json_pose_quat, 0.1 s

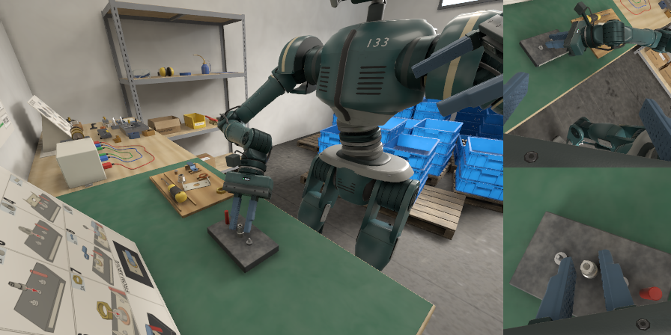R 481 -13 47, 55 34 -76, 54 -84 1, 24. L 284 230 350, 34 -77 -55, -75 -57 34, 110. Base. Camera 716 337 388, -56 -72 -42, -78 63 -3
{"right": {"position": [0.481, -0.013, 0.047], "rotation": [0.090, -0.900, -0.264, -0.334], "gripper": 0.024}, "left": {"position": [0.284, 0.230, 0.350], "rotation": [0.336, 0.821, -0.317, 0.336], "gripper": 0.110}, "base": [0.000, 0.000, 0.000]}

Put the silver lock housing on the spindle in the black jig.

{"right": {"position": [0.481, -0.013, 0.052], "rotation": [0.090, -0.901, -0.263, -0.334]}}
